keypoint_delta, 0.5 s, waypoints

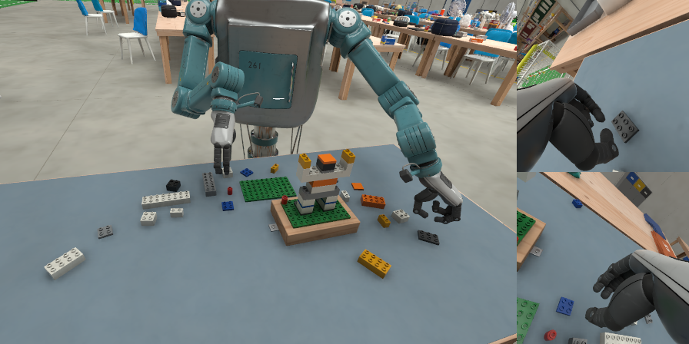R -65 396 587, 0 100 0, -11 0 -99, 25, tips 15 27 124, 24 66 126, 6 67 125. L 469 472 494, 0 100 0, -90 0 44, 6, tips 17 -31 107, 18 -60 108, 6 -44 70. Base. Camera 524, 3 57 82, 100 -6 0

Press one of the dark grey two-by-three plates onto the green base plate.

R500500500501501505500501496t500500500i500500501m501500500 L511524487479500506521500494t499514499i498484500m500500504
